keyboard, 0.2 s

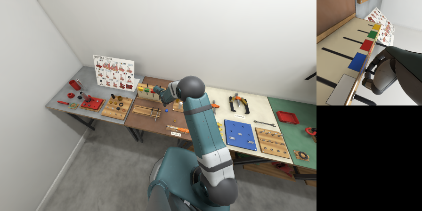R 20 708 636, 33 50 80, -91 -4 41, 0, tips 18 35 107, 19 55 108, 7 44 69. Base. Head 25 58. Camera 859, 0 84 54, 100 0 0

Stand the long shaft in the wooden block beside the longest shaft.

> z5 thumb 0 -5 1 index -1 5 0
